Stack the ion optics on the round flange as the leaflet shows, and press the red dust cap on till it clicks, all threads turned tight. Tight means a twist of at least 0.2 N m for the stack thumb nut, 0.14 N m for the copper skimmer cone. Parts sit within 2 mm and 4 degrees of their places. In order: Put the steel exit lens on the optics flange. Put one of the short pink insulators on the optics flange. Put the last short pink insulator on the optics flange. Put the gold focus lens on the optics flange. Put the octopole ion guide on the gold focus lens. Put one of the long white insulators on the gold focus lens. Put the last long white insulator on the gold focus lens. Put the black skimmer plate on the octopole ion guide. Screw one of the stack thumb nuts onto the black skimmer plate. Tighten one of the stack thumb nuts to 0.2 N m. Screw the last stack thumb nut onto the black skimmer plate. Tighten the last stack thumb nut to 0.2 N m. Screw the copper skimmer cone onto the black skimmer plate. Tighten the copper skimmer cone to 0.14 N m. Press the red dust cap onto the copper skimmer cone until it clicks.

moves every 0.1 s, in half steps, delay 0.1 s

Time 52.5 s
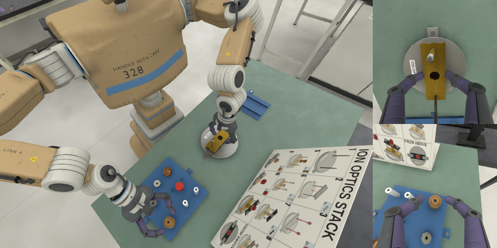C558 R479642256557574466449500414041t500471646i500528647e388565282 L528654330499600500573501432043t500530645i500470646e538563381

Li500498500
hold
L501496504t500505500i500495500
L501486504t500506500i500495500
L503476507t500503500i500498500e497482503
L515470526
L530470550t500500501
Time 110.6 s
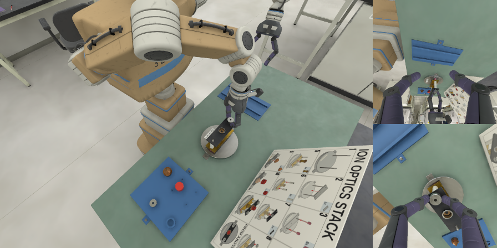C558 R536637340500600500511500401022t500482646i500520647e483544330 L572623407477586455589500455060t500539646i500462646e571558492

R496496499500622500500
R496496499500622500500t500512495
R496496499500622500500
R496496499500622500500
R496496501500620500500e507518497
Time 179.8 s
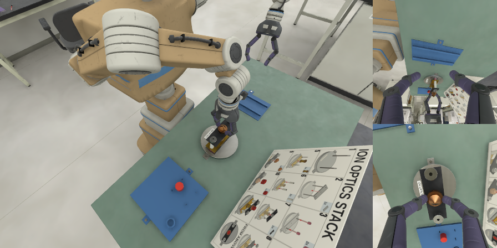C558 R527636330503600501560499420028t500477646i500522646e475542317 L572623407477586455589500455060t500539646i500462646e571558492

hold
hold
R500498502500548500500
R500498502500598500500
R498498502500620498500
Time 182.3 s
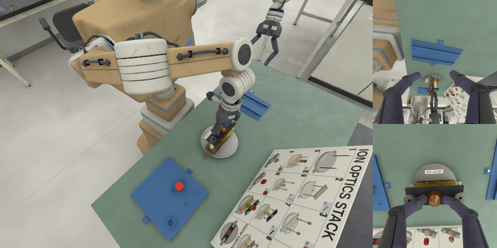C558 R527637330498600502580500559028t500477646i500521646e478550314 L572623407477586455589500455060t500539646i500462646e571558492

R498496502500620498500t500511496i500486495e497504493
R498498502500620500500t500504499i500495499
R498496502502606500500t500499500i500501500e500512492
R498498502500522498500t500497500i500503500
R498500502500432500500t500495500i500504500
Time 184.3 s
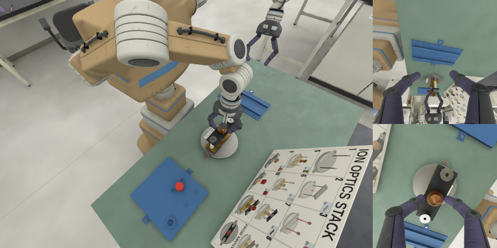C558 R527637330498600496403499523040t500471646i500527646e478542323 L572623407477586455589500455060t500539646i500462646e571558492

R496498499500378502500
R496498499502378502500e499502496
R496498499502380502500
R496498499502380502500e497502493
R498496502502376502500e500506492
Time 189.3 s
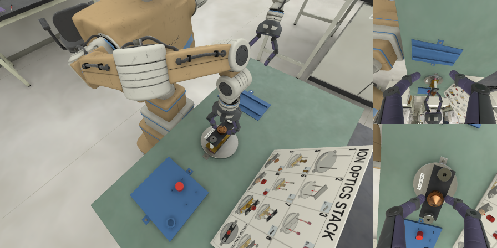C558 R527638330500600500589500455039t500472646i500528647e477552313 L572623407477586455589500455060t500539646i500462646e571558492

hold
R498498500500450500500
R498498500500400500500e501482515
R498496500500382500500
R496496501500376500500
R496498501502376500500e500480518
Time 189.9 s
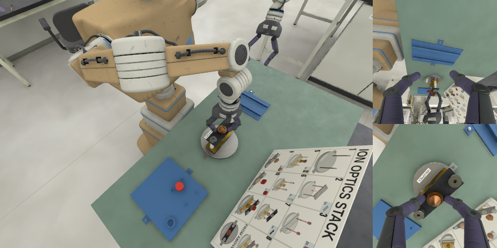C558 R527637330500600500600500510039t500472646i500528647e477549315 L572623407477586455589500455060t500539646i500462646e571558492

R498498500500376500500
R498498500500378500500
R496498499500378500500
R496498499500378500500
R496498499500380500500e505500507
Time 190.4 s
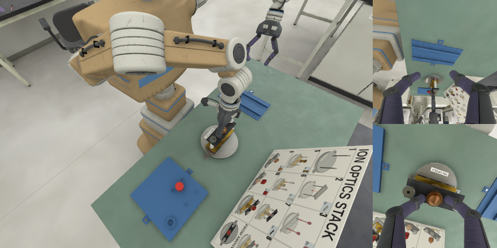C558 R527638330499600500533500594039t500472646i500527647e476543319 L572623407477586455589500455060t500539646i500462646e571558492

R498496500500378500500e504506501
R498498500500378500500
R496498499500380500500e505502503
R496498501500380500500e504506499
R498498500500380500500e504504501
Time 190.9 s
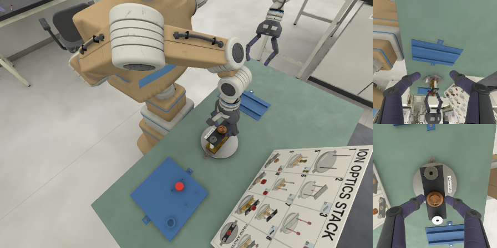C558 R527638330499600499429500570039t500472646i500527647e476542320 L572623407477586455589500455060t500539646i500462646e571558492

R498496500500380500500e503502503
R496496499500380500500e502504498
R496498501500380500500
R496498499500380500500e503502503
R496498499500378500500e503506497
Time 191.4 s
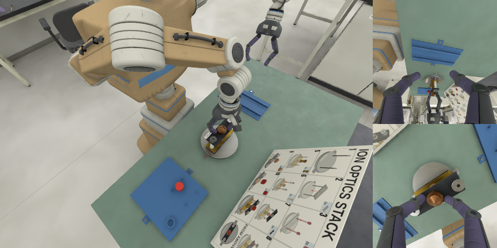C558 R527638330500600499405500468039t500472646i500527647e476542320 L572623407477586455589500455060t500539646i500462646e571558492

R496498499500378500500e503506497
R498498502500378500500e503502503
R498498502500378500500e504504501
R496498499500380500500t500506500i500495500
R496498499500380502500
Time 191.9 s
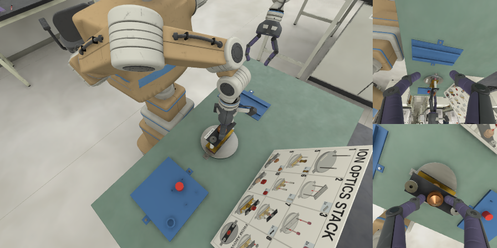C558 R527637330500600499489499401039t500472646i500527647e476542319 L572623407477586455589500455060t500539646i500462646e571558492

R496498499500394502500t500506500i500495500
R498496500502478500500t500502500i500499500
R498498500502566498500t500506498i500491498
R496498499500614498500t500511496i500484495
R496498499500624500500t500514495i500480493
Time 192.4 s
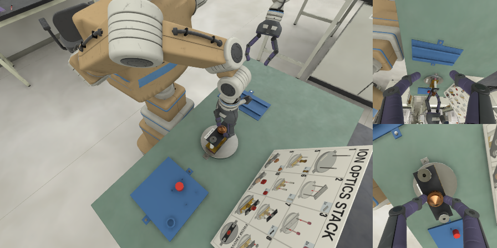C558 R527637330500600500530500405031t500477647i500524647e476541321 L572623407477586455589500455060t500539646i500462646e571558492

R496498499500624500500
R496498499500620500500t500515495i500480493
R496496499500622500500
R496498499500622500500
R496498501500624500500
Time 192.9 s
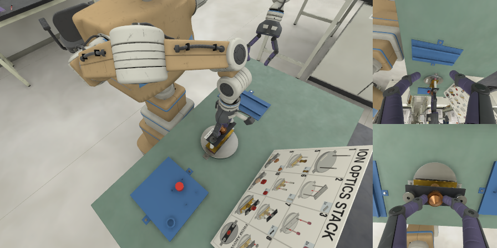C558 R527637330500600500427500431028t500478646i500523646e477547315 L572623407477586455589500455060t500539646i500462646e571558492

R496496501500620500500
R496498501500622500500e506508501
R496498501500620500500
R496496501500620500500e505502505
R496496501500620500500e504496509
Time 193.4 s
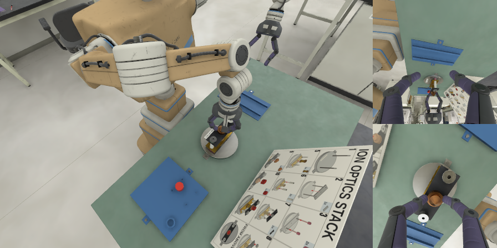C558 R527638330500600500407500537028t500478646i500523646e477551313 L572623407477586455589500455060t500539646i500462646e571558492

R496496501500620500500e503498505
R496496501500624500500e503502503
R498498502502622500500e503502503
R498496502500622500500e503504503
R498496502500622500500e502502502
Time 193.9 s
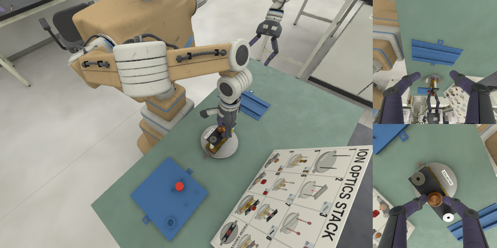C558 R527638330499600500492500600028t500478646i500522646e477551314 L572623407477586455589500455060t500539646i500462646e571558492

R498496502500620498500e502504500
R498496502500622498500e502502500
R498496502500624500500e502498502
R498496500500620500500e503502503
R498496500500620500500t500511496i500485495e502500502
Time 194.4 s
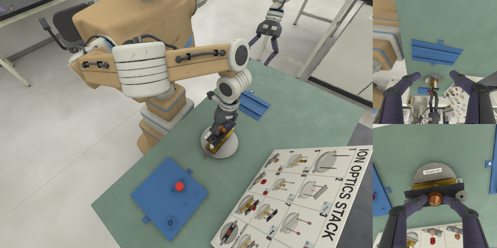C558 R527638330500600500587500550028t500478646i500522646e477551314 L572623407477586455589500455060t500539646i500462646e571558492

R496496499500624500500t500504499i500495499
R496496499500606500500t500499500i500501500e505512497
R496496499500524500500t500497500i500503500
R496496499500432498500t500495500i500505500
R496498501500388498500t500495500i500505500e499480514
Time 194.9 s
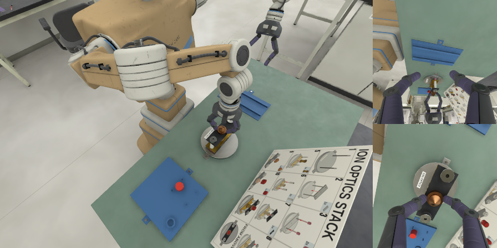C558 R527638330500600500596501471033t500475647i500524647e478552313 L572623407477586455589500455060t500539646i500462646e571558492

R496498499500380500500t500497500i500502500
R498498500500380500500
R498498500500376500500
R496498499500378500500e500480518
R496496499500378500500
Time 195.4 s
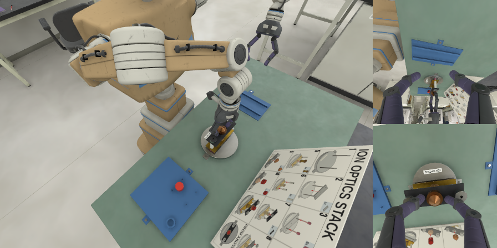C558 R527638330500600500571500570040t500471647i500527647e477547316 L572623407477586455589500455060t500539646i500462646e571558492

R496498501500378500500i500501500
R496498499500378500500e502492511
R498496500500380500500e503500505
R498498500500380500500e504504501
R496498499500380500500e504504501
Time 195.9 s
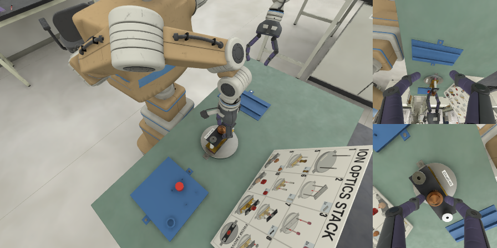C558 R527637330499600500466500594040t500471647i500528647e476543320 L572623407477586455589500455060t500539646i500462646e571558492

R496498499500380500500e502502500
R496498501500380500500e502504500
R498498502500378500500
R498498500500378500500e502500502
R498496500500378500500e503506497
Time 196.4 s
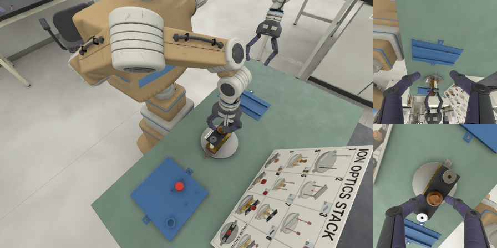C558 R527638330499600500401499512040t500471647i500528647e476542320 L572623407477586455589500455060t500539646i500462646e571558492

R496498499500380500500e501506496
R496498499500378500500
R496498499500376500500e502502500
R496496501500380500500t500501499e503508495
R496498499502380500500
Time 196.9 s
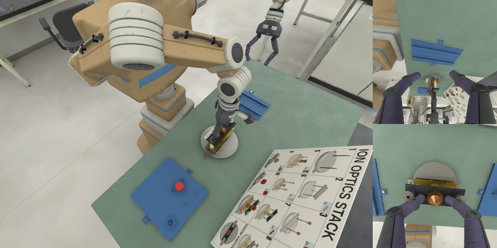C558 R527637330500600499447499415040t500471647i500528647e476542320 L572623407477586455589500455060t500539646i500462646e571558492

R498498500500380500500e503502503
R498498500500376500500
R496498499500388500500t500504500i500495500
R496498499500426500500
Rt500504500i500495500
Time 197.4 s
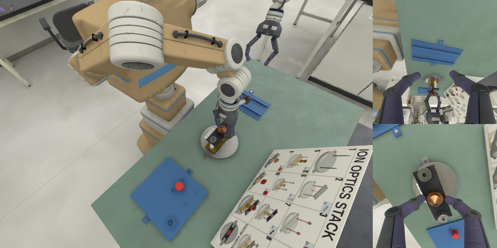C558 R527638330500600500551500414038t500473646i500527647e476541321 L572623407477586455589500455060t500539646i500462646e571558492

R498498500500496500500t500504500i500495500
Rt500501500i500497499
Rt500506498i500490497
Rt500511496i500483494
Rt500513495i500481493
Rt500513496i500481493
hold
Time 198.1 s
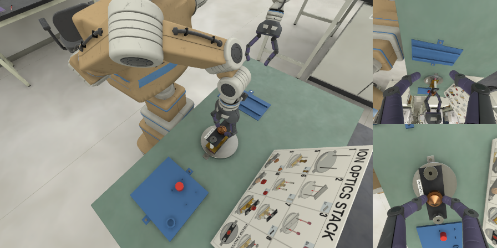C558 R527638330500600500561500420028t500477645i500522646e476540322 L572623407477586455589500455060t500539646i500462646e571558492

hold
R496496501500544500500
R496496501500590500500
R496498499500608498500
R496496499500610498500
R496496501500610500500
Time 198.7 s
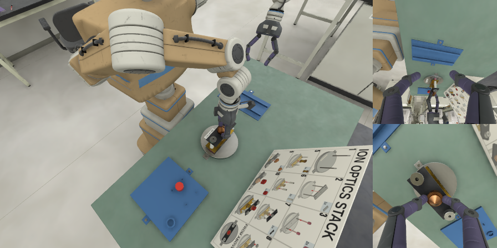C558 R527638330500600500504500400028t500477645i500522646e476543319 L572623407477586455589500455060t500539646i500462646e571558492

R498498502500610500500
R498496502500608500500
R496496501500608500500
R496498501500610500500
R496496501500608500500
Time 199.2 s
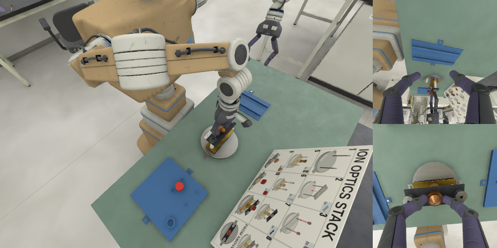C558 R527638330500600500417500444028t500477646i500522646e477549315 L572623407477586455589500455060t500539646i500462646e571558492

R496496501500610500500e504510499
R498496502500600500500
R496496501500562500500e503502503
R496498499500524500500
hold
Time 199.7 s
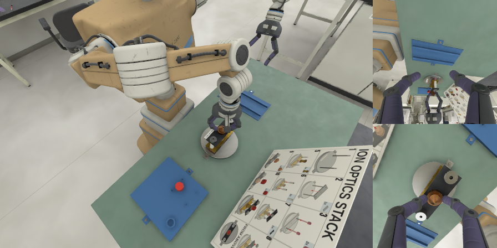C558 R527638330500600500402500518028t500477646i500522646e477551313 L572623407477586455589500455060t500539646i500462646e571558492

hold
Rt500516494i500477491
R496500499500506500500t500523490i500467485
R496500499500526500500t500524490i500466484
R496500499500548500500t500524489i500466483e501498504
R496500499500556498500
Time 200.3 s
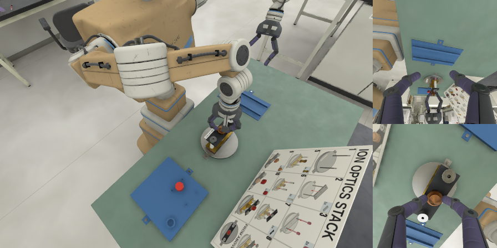C558 R527638330499600500405499530027t500478645i500521646e478552313 L572623407477586455589500455060t500539646i500462646e571558492

R496498499498556500500
R495498495498554500500e504506501
R493498494500548500500e501496504
R490498492500530500500e501494504
hold
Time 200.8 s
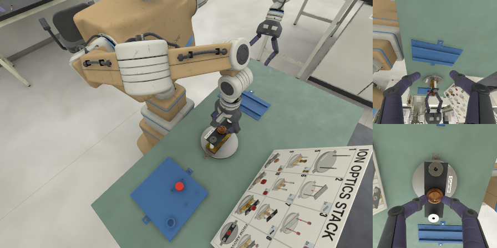C558 R528638331500600501427500568025t500478645i500520645e478551314 L572623407477586455589500455060t500539646i500462646e571558492

hold
hold
R488498491498522502500
R488498491498538502500
R490498492500530502500
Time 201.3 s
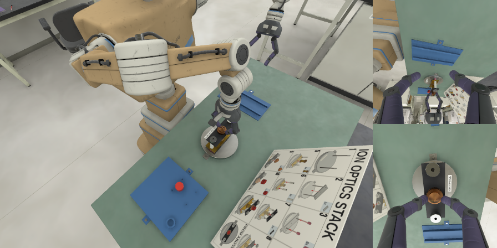C558 R528638331501600500435500576025t500478645i500520645e477551314 L572623407477586455589500455060t500539646i500462646e571558492

R489500494500514502500
hold
hold
R489498494500522502500
R489498494500538500500e501496504
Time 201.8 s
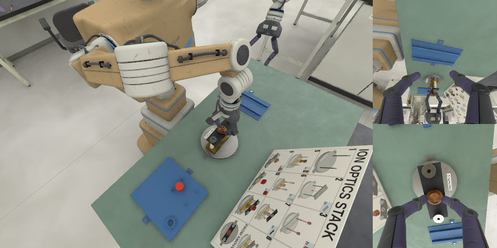C558 R528638331500600500443500582026t500478645i500521645e477551313 L572623407477586455589500455060t500539646i500462646e571558492

R489500494498530500500e501492506
R485500493498514502500
hold
hold
Rt500518493i500474489
Rt500506498i500491497
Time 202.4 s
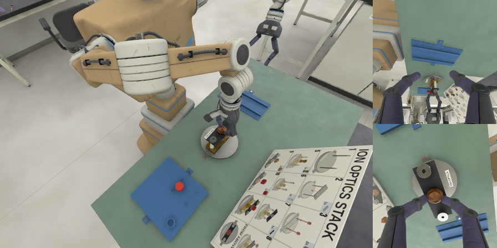C558 R529638331501600500457500590025t500478645i500520645e477550314 L572623407477586455589500455060t500539646i500462646e571558492

Rt500499500i500501500
Rt500497500i500502500
Rt500496500i500503500
R498498502
Rt500499500
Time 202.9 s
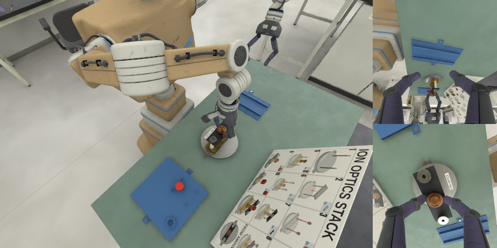C558 R527638330500600500458500591034t500474645i500525646e477550313 L571623406477586455589500455060t500539646i500462646e571558492

Ri500502500
R496496499t500499500i500503500
R496484499t500498501i500503501
R491474496498496500500t500499501i500500501
R469470483489484504500i500500501
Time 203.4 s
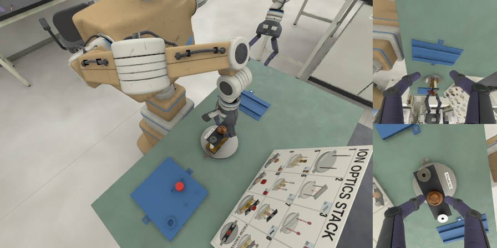C558 R527636330500600500458500591039t500472646i500528646e477550314 L572623407477586455589500455060t500539646i500462646e571558492

R444474467480468506500
R429486452473456511500e472458504
R426502443470454514500e479462512
R430514436470452518500e489476512
R435522431471452522500e499492506
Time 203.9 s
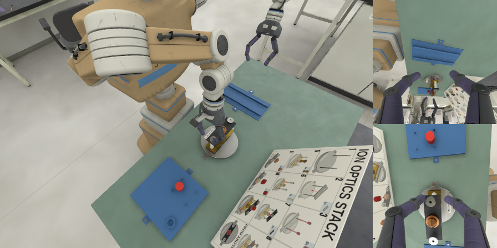C558 R512633318496597478430513570039t500472646i500527647e471540314 L571623407477586455589500455060t500539646i500462646e571558492

R440532426470454524500e508508502
R443538422472454525500e515518499
R443544424474458525500
R441546424476464526500
R443544430481472520500e510546473
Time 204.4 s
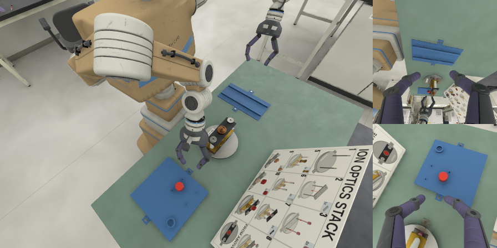C558 R496643297490587451406507532039t500472646i500527647e471542314 L572623407477586455589500455060t500539646i500462646e571558492

R450540438487482514500e501542467
R463530455492490507500
R475516472
R486508489
R495502497498500500500
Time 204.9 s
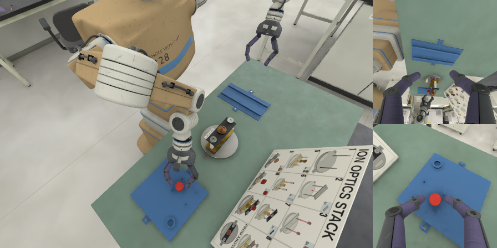C558 R486652284488582443402500520039t500472646i500527647e471550307 L571623407477586455589500455060t500539646i500462646e571558492

hold
hold
hold
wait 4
R500504502
R498514502
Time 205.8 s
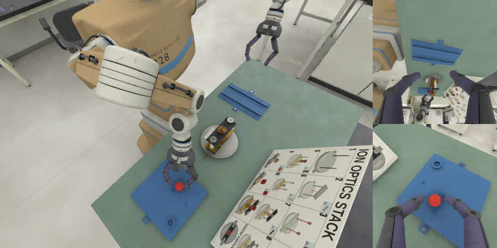C558 R487652284488581443402500520039t500472646i500527647e472551307 L572623407477586455589500455060t500539646i500462646e571558492

R498522502
R498526500t500506500i500494500
R498522500t500511500
R496516501t500505500i500494500
Rt500505500i500494500
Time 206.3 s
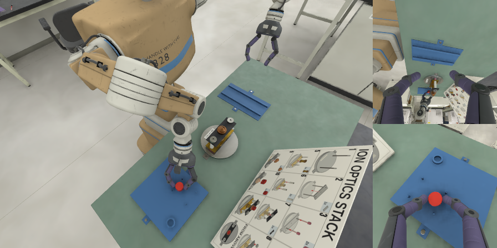C558 R487658284488581443402500520027t500479646i500523647e474556307 L572623407477586455589500455060t500539646i500462646e571558492

Rt500503499i500494498
Rt500509497i500487495
R498500500t500513495i500481492
R498498500t500513495i500481493
R498486500t500514495i500480493
R501472506502496500500
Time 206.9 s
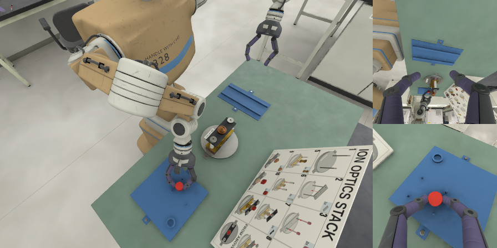C558 R487659285488581443402500520024t500480646i500521646e474557307 L572623407477586455589500455060t500539646i500462646e571558492

R515458526507484504500
R531448548513472505500
R541442564517458506500
R546442571519448506500e473442519
R547440574521436507500
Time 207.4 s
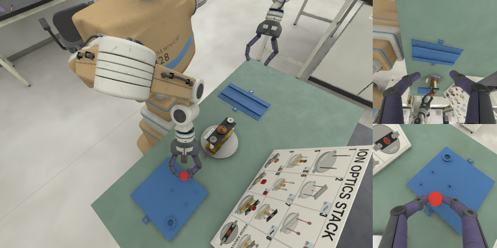C558 R493648294497585448400496501024t500481646i500521646e471546309 L572623407477586455589500455060t500539646i500462646e571558492

R545440573521424507500e448466485
R539446564520414502500e433484461
R536452553517408498500e423492451
R529460545514402493500e416504445
R523472536507402487500e415522441
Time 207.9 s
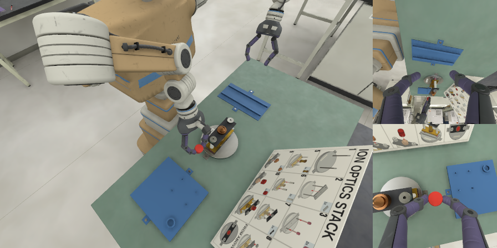C558 R506634312523593471425498434024t500481646i500521646e456537305 L572623407477586455589500455060t500539646i500462646e571558492

R522480531502400480500e414540436
R524486530497406475500e423554438
R529488535494416472500e445556451
R533492538494430472500e468550467
R530494533496454481500
